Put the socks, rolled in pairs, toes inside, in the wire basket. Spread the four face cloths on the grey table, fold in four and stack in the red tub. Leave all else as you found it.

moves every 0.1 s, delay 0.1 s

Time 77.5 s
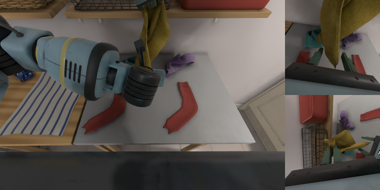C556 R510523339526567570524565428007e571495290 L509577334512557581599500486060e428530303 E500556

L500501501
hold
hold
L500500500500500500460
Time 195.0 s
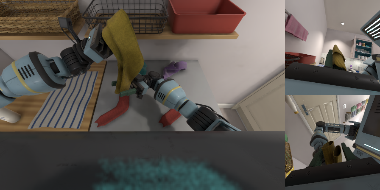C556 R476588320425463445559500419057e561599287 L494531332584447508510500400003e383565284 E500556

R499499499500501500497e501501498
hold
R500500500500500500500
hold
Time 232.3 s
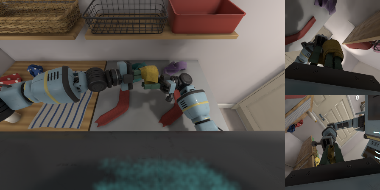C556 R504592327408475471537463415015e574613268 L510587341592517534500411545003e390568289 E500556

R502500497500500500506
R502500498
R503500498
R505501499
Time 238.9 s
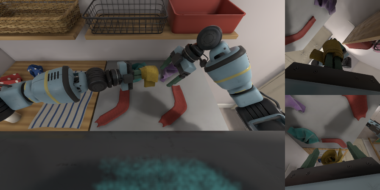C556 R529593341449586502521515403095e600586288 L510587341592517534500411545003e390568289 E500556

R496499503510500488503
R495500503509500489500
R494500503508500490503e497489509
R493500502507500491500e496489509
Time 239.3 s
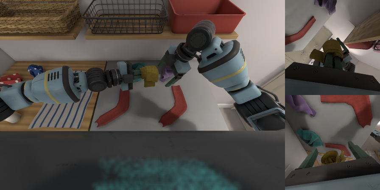C556 R527593343465593515525525406101e598582292 L510587341592517534500411545003e390568289 E500556

R493499502505500493500
R491499501503500496500
R489500500502500498500
R483501497501500499500
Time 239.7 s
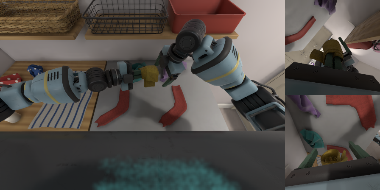C556 R524593343474594522527529408101e596578295 L510587341592517534500411545003e390568289 E500556

R477503495
R476504494
R480504494
R490502497
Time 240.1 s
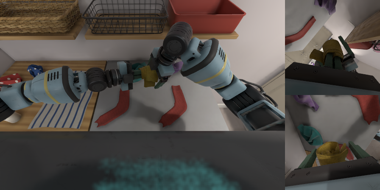C556 R515594341475594522527529408101e589579297 L510587341592517534500411545003e390568289 E500556

R497501499
hold
hold
hold
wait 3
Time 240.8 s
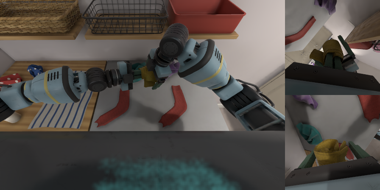C556 R513595341475594522527529408101e587579297 L510587341592517534500411545003e390568289 E500556

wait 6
R499500500500500500487
R499500501500500500475
R499499502
R499499503500500500481
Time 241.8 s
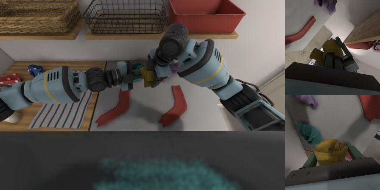C556 R513595341475594522527529408077e587579298 L510587341592517534500411545003e390568289 E500556

R499500503
R498500503500500500490
R498499503500500500490
R499500502500499500490
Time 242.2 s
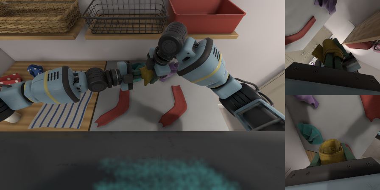C556 R512594343475594522527529408054e586579298 L510587340592517534500411545003e390568289 E500556

R499500502500499500490
R499500501500500500492
hold
hold
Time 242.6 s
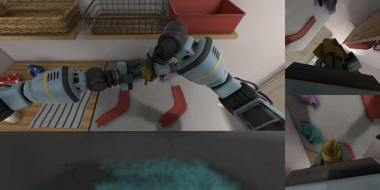C556 R512594343475594522528529408041e586578298 L510587341592518534500411545003e390568289 E500556

hold
R500500500500500500490
hold
hold
R498500499500500501491 L501500501500500500500
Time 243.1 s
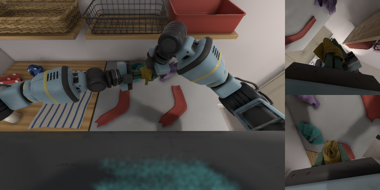C556 R512594343475594522528529408036e586578298 L510587340592518534501411545003e390567289 E500556

R498500499500500501490
R498500499500500500490
L502499502
hold
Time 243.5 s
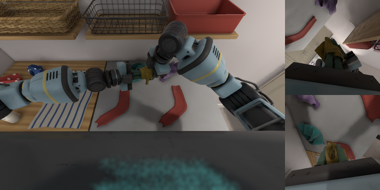C556 R512594344475594522527529408026e586578298 L510587340592518534501411545003e390566289 E500556

R497500498500500501490
hold
R497500497500499500500
hold
hold
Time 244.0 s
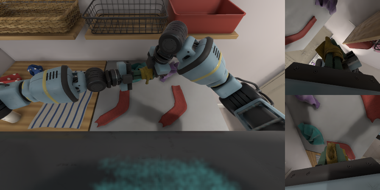C556 R513594344475594522527529408023e586578298 L510587340593518533501411545003e390566289 E500556

R497500498500500500490
hold
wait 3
R496500497500499501504
hold
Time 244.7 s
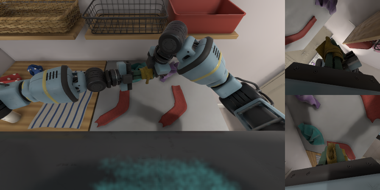C556 R513594344475594522527529408020e586578298 L510587340593518533501411545003e390566289 E500556

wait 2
R497500498500500500490
L501499502
R497500497500499500490 L500499501
R497500497500499500491 L499499501
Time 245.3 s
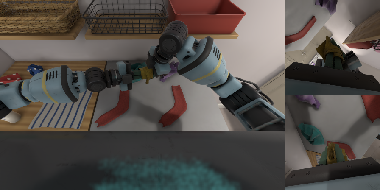C556 R513594344475594522527529408018e586578298 L510587340593518533501411545003e389566289 E500556

R497501498500500500491 L499499501
R498501498500500500491 L500499501
R498501498500500500492
hold
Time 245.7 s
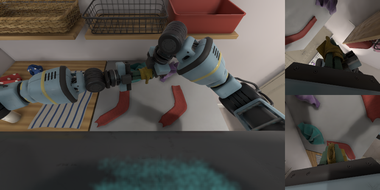C556 R512594344475594522527529408016e586578298 L509587339592518534501411545003e389567289 E500556

hold
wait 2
L501499502501500500510
L501499502500500500506
hold
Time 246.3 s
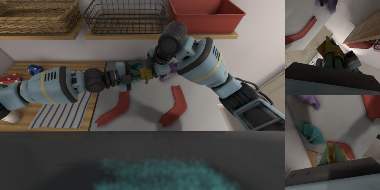C556 R512594343475594522527529408015e586578298 L509587339592518534501411545008e389566289 E500556

L501499501
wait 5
L500499501
hold
R499500499 L499499500
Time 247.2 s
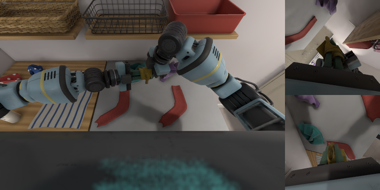C556 R512594343475594522527529408015e586578298 L509587339592518533501411545007e389566289 E500556

L498499500
L497499499
L495499499501499499500
L495499499
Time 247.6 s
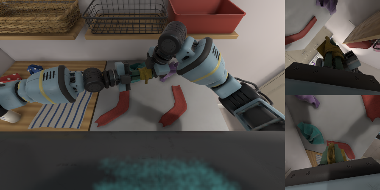C556 R512594343475594522527529408014e586578298 L508587339592518533501411545007e388565288 E500556

L495499498500500500500
L495498498
L495499499
L496500499
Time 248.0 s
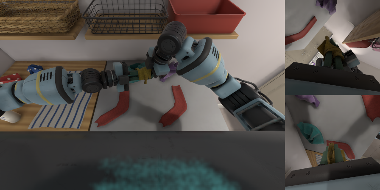C556 R511594343474594522527529408014e585578298 L506586338592518534501411545007e386565287 E500556

hold
L497499500
hold
hold
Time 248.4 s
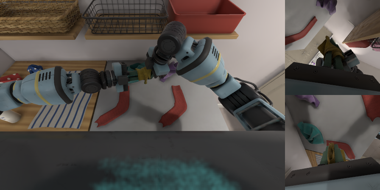C556 R511594343474594522528529408013e585578298 L506586338592518534501411545008e386564287 E500556

hold
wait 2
L498500499506501502500
L498500499513502504500
L497499500515502505500
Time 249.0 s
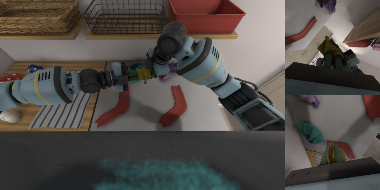C556 R511594343474594522528529408013e585578298 L505586338593517534502409542008e386564287 E500556

L497499500515503506500
L498499499515503506500
L498500499515503506500
L498501499514503505500
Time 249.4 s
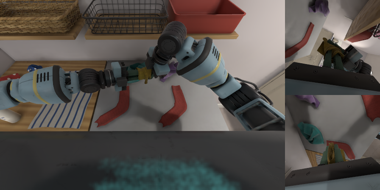C556 R512594343475594522527529408013e586578298 L505586338592517534511403519008e385563287 E500556

L499499500515502505497
L499500500515502505500
L499500499514503506505
L499499500514503506500
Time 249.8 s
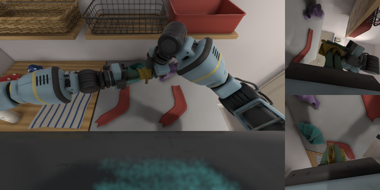C556 R512594343475594522527529408013e586579298 L504586338592517534519402496004e385563286 E500556

L499500500513502505500
L499500500508501503500
L500500499503501501500
hold
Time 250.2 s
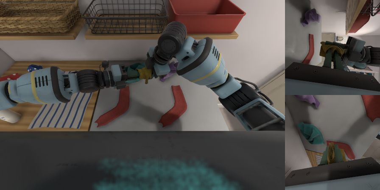C556 R512594343475594522527529408013e586579298 L504586338592518534526406478008e384562286 E500556

L500500500
hold
hold
L498500500503500501500
